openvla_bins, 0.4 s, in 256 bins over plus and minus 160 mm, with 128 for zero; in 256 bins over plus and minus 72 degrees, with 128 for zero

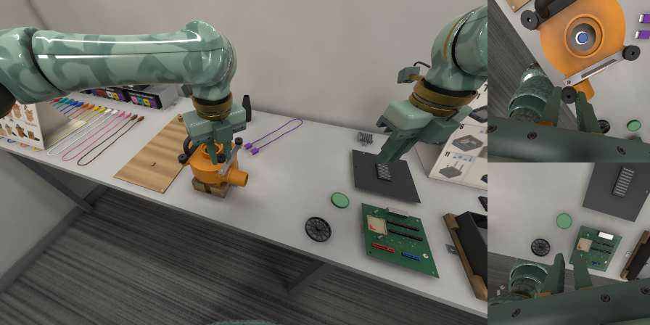R 302 -12 379, 2 67 74, 99 -14 9, 14. L -54 -14 425, 0 67 74, 88 -35 31, 23. Base. Head 0 48. Camera 1293, 0 -67 -74

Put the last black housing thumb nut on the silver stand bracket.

128 128 128 128 128 128 32 129 134 134 128 128 128 32 128 128 128 128 128
